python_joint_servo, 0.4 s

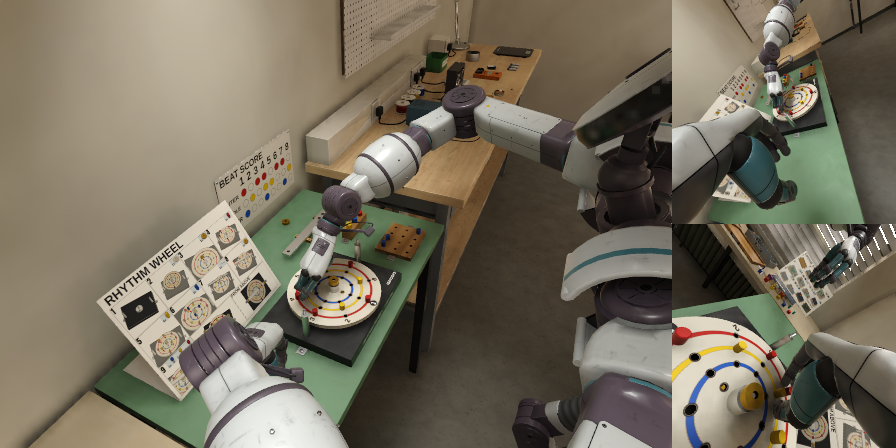R joints 116 35 -108 99 102 -27 -49, 732 49 81, 32 13 -94, -11 99 9, 13, tips 21 33 153, 23 80 155, 9 53 89. L joints 96 83 -68 112 111 -62 -43, 597 388 215, 1 0 -100, -42 91 0, 42, tips 22 -27 153, 34 -89 154, 9 -89 154. Torso joints 445. Base. Camera 246 748 923, 39 -70 -60, -89 -46 -4
right.servo_j([2.018, 0.604, -1.891, 1.722, 1.788, -0.464, -0.856])
right.gripper.move(0.013)
right.move_thumb(0.021, 0.033, 0.153)
right.move_index(0.023, 0.080, 0.155)
right.move_middle(0.009, 0.053, 0.089)
left.servo_j([1.669, 1.446, -1.194, 1.957, 1.946, -1.084, -0.743])
left.gripper.move(0.042)
left.move_thumb(0.022, -0.027, 0.153)
left.move_index(0.034, -0.089, 0.154)
left.move_middle(0.009, -0.089, 0.154)
torso.move(0.445)
base.move(0.000, 0.000, 0.000)

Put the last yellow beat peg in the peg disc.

right.servo_j([2.029, 0.607, -1.886, 1.729, 1.791, -0.474, -0.850])
right.move_thumb(0.022, 0.035, 0.153)
right.move_middle(0.009, 0.054, 0.092)
left.move_thumb(0.022, -0.026, 0.153)
left.move_middle(0.009, -0.090, 0.154)
